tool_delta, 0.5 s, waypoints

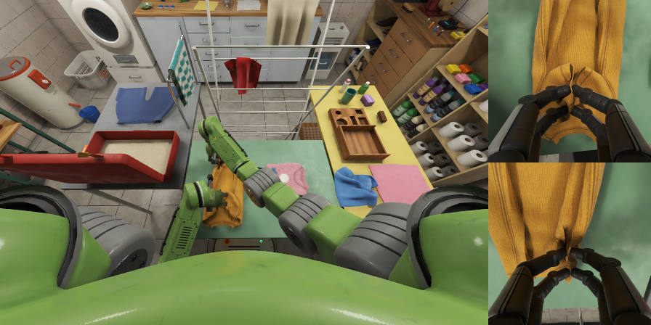R -129 746 410, 0 100 0, -100 0 1, 0, tips 19 -9 145, 18 6 143, -18 9 144, -18 -7 144. L -116 723 191, 11 97 20, 99 -11 -1, 0, tips 19 9 145, 18 -6 143, -18 -8 143, -18 8 144. Base. Head 0 62. Camera 1599, 0 88 47, 100 0 0

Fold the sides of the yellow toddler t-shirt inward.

R500491506500500500500t500521488i500472483m500470482r500530482 L496516516497503500500t500480489i500526484m500529483r500471482 B499500500
